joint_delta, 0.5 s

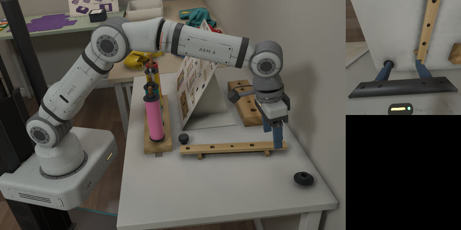R joints -3 40 63 3 69 -21, 743 42 113, 13 5 -99, -38 92 0, 66. Torso joints 332. Camera 734 -673 623, -30 80 -53, 95 29 -9

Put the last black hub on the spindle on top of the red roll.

R537666263510553461500
